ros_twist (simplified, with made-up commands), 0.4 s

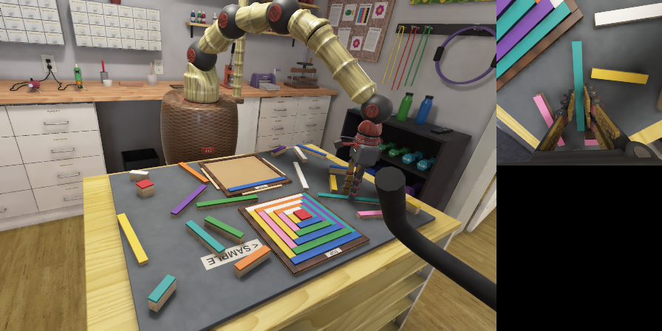R 702 366 899, 0 0 -100, -91 41 0, 18. Base. Camera 1253 -233 1322, -83 34 -44, 34 94 9

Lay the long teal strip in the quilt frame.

twist: {linear: {x: -0.090, y: -0.063, z: 0.106}, angular: {x: 0.00, y: 0.00, z: -0.32}}
gripper: {position: 0.012}
cmd_vel: {linear: {x: 0.000, y: 0.000}, angular: {z: 0.000}}
